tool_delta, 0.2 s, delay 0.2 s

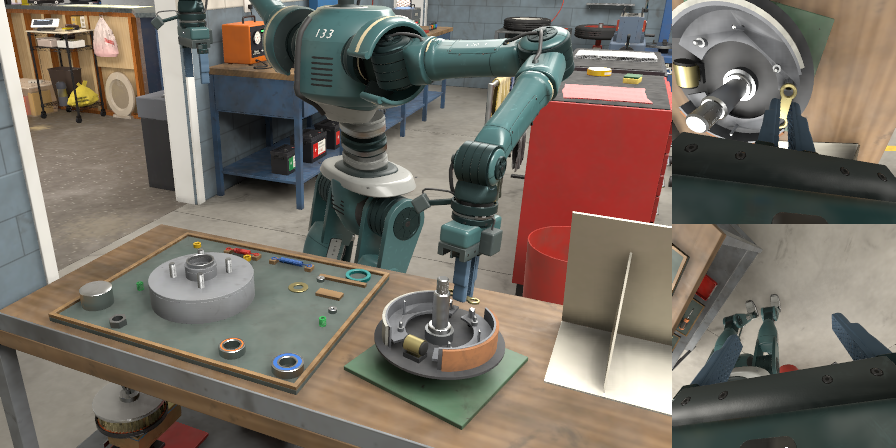R -358 256 1597, 0 100 0, -51 0 86, 110. L 201 475 854, -5 100 -5, 65 7 76, 11. Base. Camera 1444, 0 39 92, 100 0 0

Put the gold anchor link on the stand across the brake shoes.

R500500500 L500500501500500500489
